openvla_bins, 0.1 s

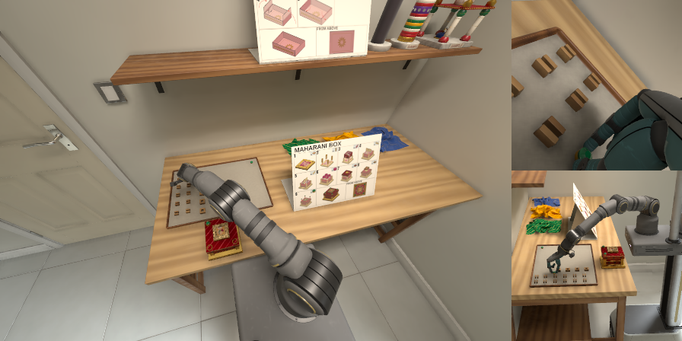R -308 58 881, 0 67 75, -24 -73 65, 4, tips 13 25 105, 13 48 106, 6 36 62. Base. Camera 715, 0 -67 -75

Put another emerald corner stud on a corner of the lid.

131 126 117 128 132 133 0 128 130 127 128 126 127 128 128 128 128 128 128
